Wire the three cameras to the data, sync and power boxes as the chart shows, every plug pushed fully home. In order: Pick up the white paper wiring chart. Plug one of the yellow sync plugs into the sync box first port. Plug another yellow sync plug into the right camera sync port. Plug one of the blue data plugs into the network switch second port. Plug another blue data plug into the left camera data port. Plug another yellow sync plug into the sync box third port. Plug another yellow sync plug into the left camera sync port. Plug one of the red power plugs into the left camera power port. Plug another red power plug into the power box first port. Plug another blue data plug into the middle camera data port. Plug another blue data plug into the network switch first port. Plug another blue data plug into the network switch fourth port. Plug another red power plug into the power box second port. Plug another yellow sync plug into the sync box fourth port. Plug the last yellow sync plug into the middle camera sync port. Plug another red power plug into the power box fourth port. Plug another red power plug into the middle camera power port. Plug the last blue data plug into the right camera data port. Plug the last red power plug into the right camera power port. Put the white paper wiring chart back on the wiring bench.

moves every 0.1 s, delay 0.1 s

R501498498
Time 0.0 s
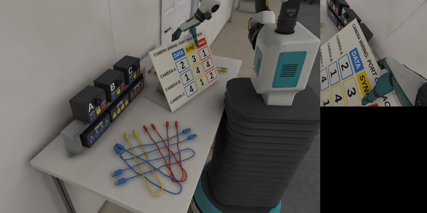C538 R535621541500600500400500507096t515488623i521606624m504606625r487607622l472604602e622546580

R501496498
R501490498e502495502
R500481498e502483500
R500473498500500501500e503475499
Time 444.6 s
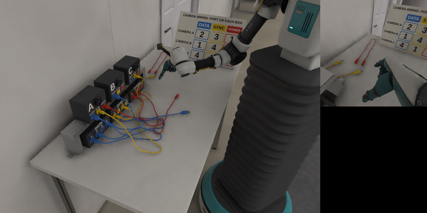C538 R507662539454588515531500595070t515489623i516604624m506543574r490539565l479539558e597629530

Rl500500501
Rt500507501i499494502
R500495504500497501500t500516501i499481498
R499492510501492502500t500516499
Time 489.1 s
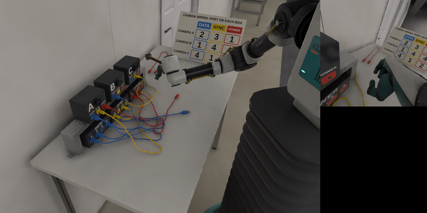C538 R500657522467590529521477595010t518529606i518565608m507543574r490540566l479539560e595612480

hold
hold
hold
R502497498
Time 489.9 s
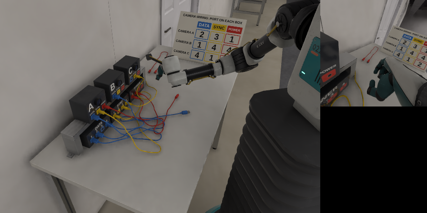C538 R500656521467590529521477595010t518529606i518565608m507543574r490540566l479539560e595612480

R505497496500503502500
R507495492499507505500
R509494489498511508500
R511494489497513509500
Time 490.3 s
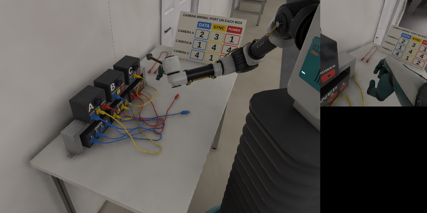C538 R502655519464588530530480593010t518529606i518565608m507543574r490540566l479539560e595613479

R512495488496513510500
R511497489495513510500
R506504492494513510500
R499512496493512510500
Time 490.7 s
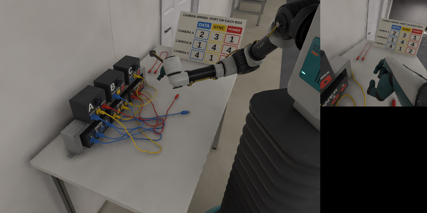C538 R504654515459585532546490588010t518529606i518565608m507543574r490540566l479539560e596614477

R492521501494508507500
R487527506497504505500
R487527509
R490523508
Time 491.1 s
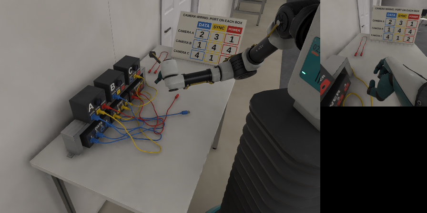C538 R499665517454584530555500583010t518529606i518565608m507543574r490540566l479539560e590618470

R495513505500500500500
R500504501
hold
hold
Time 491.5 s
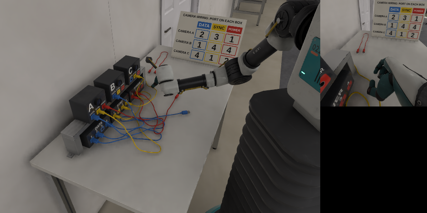C538 R497669518454584530555500584010t518529606i518565608m507543574r490540566l479539560e587620468

hold
hold
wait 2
R503498501
hold
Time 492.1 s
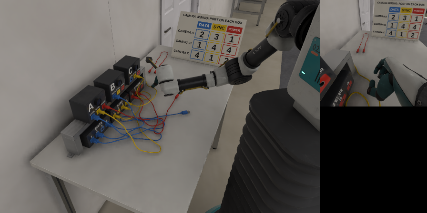C538 R497669518454584530555500584010t518529606i518565608m507543574r490540566l479539560e587619468

hold
hold
R494507508
R486515515t499502499i500497499m500500499r500500499l500500499
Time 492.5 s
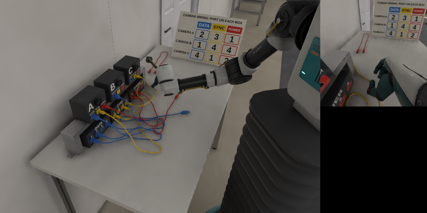C538 R496670519454584530555500584010t518529606i518565608m507543574r490540566l479539560e586619467

R488518512t499500500i500499500m500500501r500500501l500499500
R496516503t500502500i500498499m500500499r500500499l500500499
R502512499t500499501i500500501m500500501r500500501l500500501
R504508499t500501501
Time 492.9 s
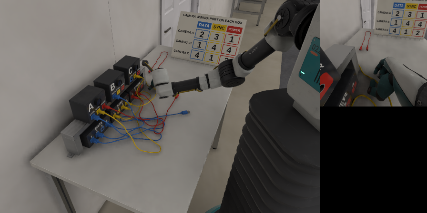C538 R492677523455584530555500584008t517530606i518563607m507543574r490540566l479539559e579620463

R504504499
R503503499
hold
hold
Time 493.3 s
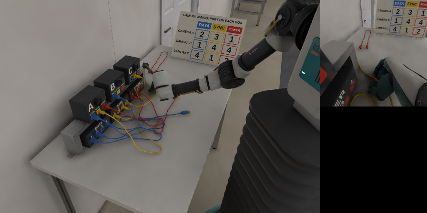C538 R492679522454584530555500584008t517531607i518563608m507543574r490540566l479539560e578620462

hold
Rt500504500i500494500
hold
Rt500504500i501494500
Ri501494499
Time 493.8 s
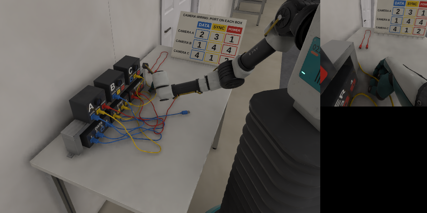C538 R492679522454584530555500584001t517534607i518558609m507543574r490540566l479539560e578620462

Ri501494499
Rt500497499i501495499
Ri500495499
Rt500497500i500495499
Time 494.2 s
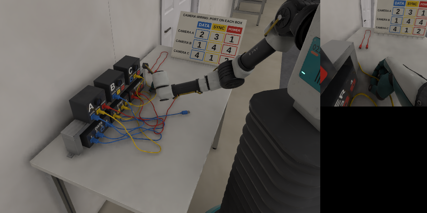C538 R492679522454584530555500584000t517533606i519552608m507543574r490540566l479539560e578620462

Ri501496499
Rt500502499i500499499m500500499r500500499l500500499
Rt501506498i501497498m500500497r500500497l500500497
Rl501500497
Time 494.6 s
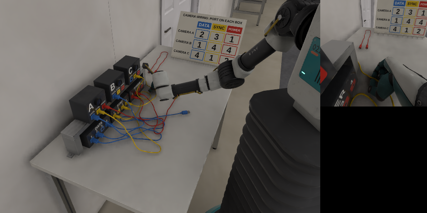C538 R492679522454584530555500584000t518533606i520550607m507543574r490540566l478539560e578620462

Rm500500497r500500497
Rt500504499i500496498m500500497r500500497l501501497
Rm500500497
Rm500500497r500500497l500500498
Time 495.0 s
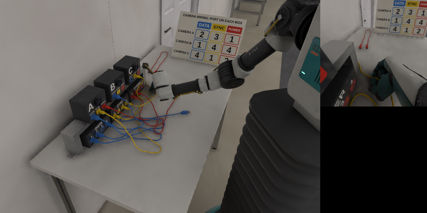C538 R492679522454584530555500584000t517535606i519549607m507543570r490540562l479540556e578620462

Rt501504499m500500497r500500497l500500498
Rm500500497
Rr500501498l500501498
R504497499m500501498
R509496494l500501499
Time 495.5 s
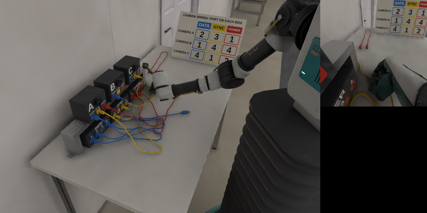C538 R492679522454584530555500584000t517535606i519549607m507543566r490541558l479540553e578620462

R515495489r500501499
R519494486
R519493485
R518493484500501500500r499501500
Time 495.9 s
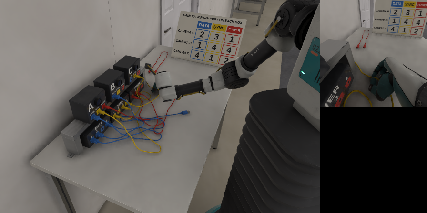C538 R497677518454584530555500584000t517535606i519549608m507544565r490542557l478541552e586622464

R517494482
R517494481500501500500
R517493481
R517493480500501500500
